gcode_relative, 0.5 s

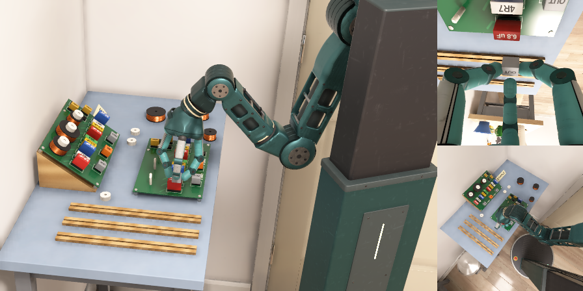R 119 381 86, -31 23 -92, -79 -61 11, 17, tips 0 -19 152, 17 10 152, -10 6 148. Base. Camera -1089 795 949, 79 -33 -52, -35 -93 7

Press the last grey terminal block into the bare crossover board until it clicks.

G91 G1 X96.2 Y-71.0 Z-0.4 A0.0 B0.0 C0.0 S2.5
